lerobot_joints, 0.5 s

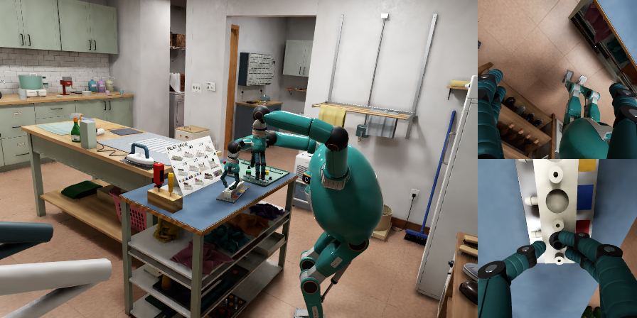R joints 113 31 -81 67 94 -85 -111, 581 -3 892, 3 0 -100, -99 16 -3, 19, tips 0 -23 145, 12 10 147, -12 17 145. L joints 24 136 7 90 -45 96 -58, 398 425 1156, 0 0 -100, 35 -94 1, 126, tips 0 75 145, 12 -74 147, -12 -74 147. Torso joints 419. Base. Camera 272 1712 1597, 15 -94 -29, -98 -18 7
{"right_j1.pos": 112.7, "right_j2.pos": 31.2, "right_j3.pos": -80.6, "right_j4.pos": 66.8, "right_j5.pos": 94.2, "right_j6.pos": -84.9, "right_j7.pos": -111.2, "right_grip.pos": 15, "right_thumb_x.pos": 0.0, "right_thumb_y.pos": -22.7, "right_thumb_z.pos": 144.5, "right_index_x.pos": 11.5, "right_index_y.pos": 9.6, "right_index_z.pos": 146.6, "right_middle_x.pos": -11.5, "right_middle_y.pos": 16.9, "right_middle_z.pos": 145.5, "left_j1.pos": 24.5, "left_j2.pos": 135.6, "left_j3.pos": 6.8, "left_j4.pos": 90.0, "left_j5.pos": -45.1, "left_j6.pos": 96.3, "left_j7.pos": -57.9, "left_grip.pos": 100, "left_thumb_x.pos": 0.0, "left_thumb_y.pos": 75.1, "left_thumb_z.pos": 145.4, "left_index_x.pos": 11.5, "left_index_y.pos": -74.1, "left_index_z.pos": 146.5, "left_middle_x.pos": -11.5, "left_middle_y.pos": -74.1, "left_middle_z.pos": 146.5, "t1.pos": 419.0, "forward.pos": 0.0, "left.pos": 0.0, "turn_left.pos": 0.0}

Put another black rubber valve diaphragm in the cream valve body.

{"right_j1.pos": 112.7, "right_j2.pos": 31.2, "right_j3.pos": -80.6, "right_j4.pos": 66.8, "right_j5.pos": 94.2, "right_j6.pos": -84.9, "right_j7.pos": -111.2, "right_grip.pos": 18, "right_thumb_x.pos": 0.0, "right_thumb_y.pos": -20.6, "right_thumb_z.pos": 145.3, "right_index_x.pos": 11.5, "right_index_y.pos": 10.1, "right_index_z.pos": 146.6, "right_middle_x.pos": -11.5, "right_middle_y.pos": 29.8, "right_middle_z.pos": 146.1, "left_j1.pos": 24.5, "left_j2.pos": 135.6, "left_j3.pos": 6.8, "left_j4.pos": 90.0, "left_j5.pos": -45.1, "left_j6.pos": 96.3, "left_j7.pos": -57.9, "left_grip.pos": 100, "left_thumb_x.pos": 0.0, "left_thumb_y.pos": 75.1, "left_thumb_z.pos": 145.4, "left_index_x.pos": 11.5, "left_index_y.pos": -74.1, "left_index_z.pos": 146.5, "left_middle_x.pos": -11.5, "left_middle_y.pos": -74.1, "left_middle_z.pos": 146.5, "t1.pos": 418.9, "forward.pos": -0.1, "left.pos": -0.1, "turn_left.pos": 0.0}
